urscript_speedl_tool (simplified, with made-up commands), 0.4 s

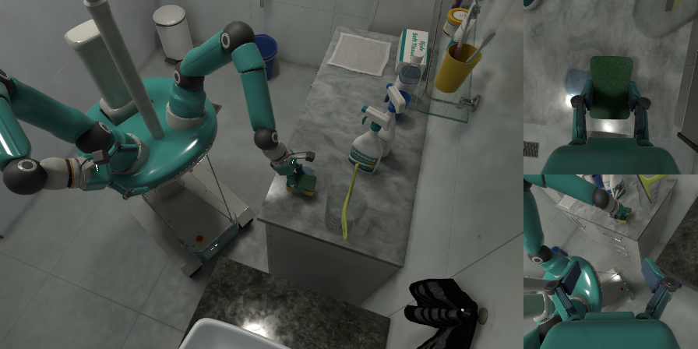R -313 674 445, 71 56 42, 28 32 -90, 96. L 95 991 590, 48 87 -13, -27 0 -96, 52. Camera 1044, -3 85 53, 100 4 0

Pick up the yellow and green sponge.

right: speedl(in_tool([0.000, 0.000, 0.000, 0.00, 0.00, 0.00]), a=5)
right: rq_move(0)
left: speedl(in_tool([0.003, -0.002, 0.002, 0.00, 0.00, -0.02]), a=5)
left: rq_move(123)
